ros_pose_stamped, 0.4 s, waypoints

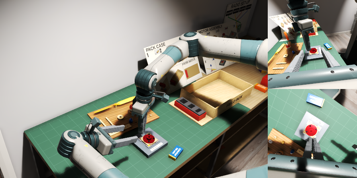R 578 -113 77, 0 0 -100, 15 99 0, 6. L 609 -9 137, -49 -79 -37, -85 53 0, 70. Base. Camera 392 681 835, 23 -80 -56, -95 -31 5
right_pose: {position: {x: 0.5784, y: -0.1131, z: 0.0775}, orientation: {x: -0.073, y: -0.997, z: -0.001, w: 0.000}}
right_gripper: {position: 0.0057}
left_pose: {position: {x: 0.6095, y: -0.0092, z: 0.1373}, orientation: {x: 0.404, y: -0.723, z: 0.272, w: 0.491}}
left_gripper: {position: 0.0696}
base: {forward: 0.0000, left: 0.0000, turn_left: 0.000}

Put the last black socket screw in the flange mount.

right_pose: {position: {x: 0.5663, y: -0.1134, z: 0.0673}, orientation: {x: -0.013, y: -1.000, z: -0.002, w: 0.002}}
right_gripper: {position: 0.0053}
left_pose: {position: {x: 0.6095, y: -0.0091, z: 0.1372}, orientation: {x: 0.404, y: -0.723, z: 0.271, w: 0.491}}
base: {forward: 0.0000, left: 0.0000, turn_left: 0.001}
